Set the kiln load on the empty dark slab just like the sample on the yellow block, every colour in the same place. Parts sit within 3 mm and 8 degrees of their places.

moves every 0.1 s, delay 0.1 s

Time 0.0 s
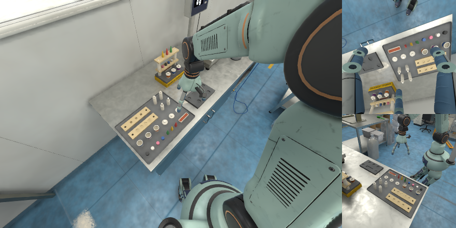C558 R512617350500600500400500504142t500418647i571541647m429541647e536512279

hold
B501499503
B504495511
B508490522
B513486533
B517482543
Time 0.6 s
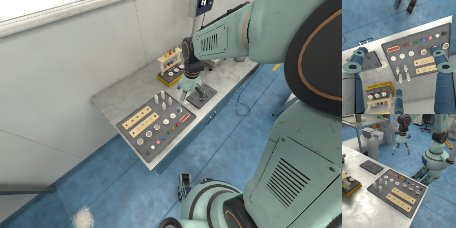C558 R512616350500600501400500504142t500418647i571541647m429541647e536512278

B520478552
B523475559
B526473566
B528471571
B529469574
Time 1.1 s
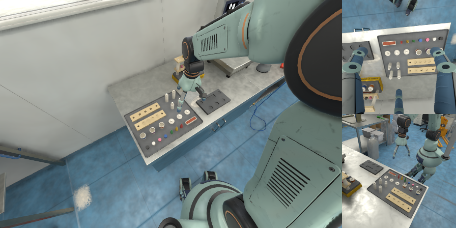C558 R512616350500600501400500504142t500418647i571541647m429541647e535512278

B530469577
B531469577
B531469577
B529469574
B527471569
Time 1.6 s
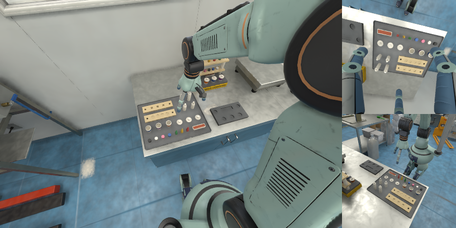C558 R512617350500600500400500504142t500418647i571541647m429541647e535512277

B525474564
B522477557
B519480549
B515483539
B511487529
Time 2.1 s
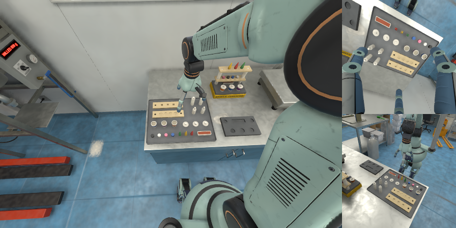C558 R512617350500600500400500504142t500418647i571541647m429541647e535512278

B507492519
hold
hold
hold
hold
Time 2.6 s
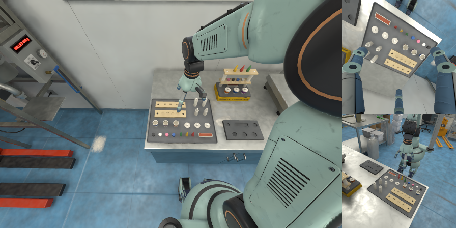C558 R512617350500600500400500504142t500418647i571541647m429541647e536512279

hold
hold
hold
R505500497500504500500t500504500i496498500m504498500
R511500495500508500500t500512500i490494500m510494500
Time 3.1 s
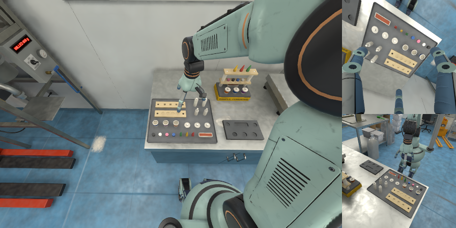C558 R512617350500600500400500504142t500418647i571541647m429541647e536512279

R518500491500513500500i490494500m510494500
R524500488500517500500t500510499i491495499m509495499
R529499486500518500500t500506500i491495500m509495500
R531500485500518500500t500505500i490495500m510495500
R532505484500519500500t500505500i490494500m510494500
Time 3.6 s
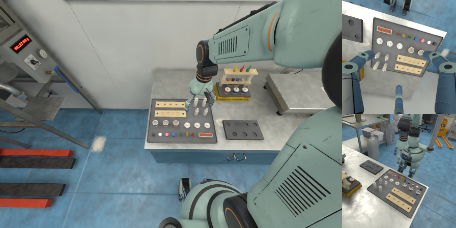C558 R525617344500600501405499532114t500434647i556532647m444532647e540509273

R531511485500519499500t500507500i490494500m510494500
R528518487499518499500t500508500i490494500m510494500
R525524488499517500500t500508500i490494500m510494500
R521528490500518500500t500508500i490494500m510494500
R517531491500519499500t500508500i490494500m510494500
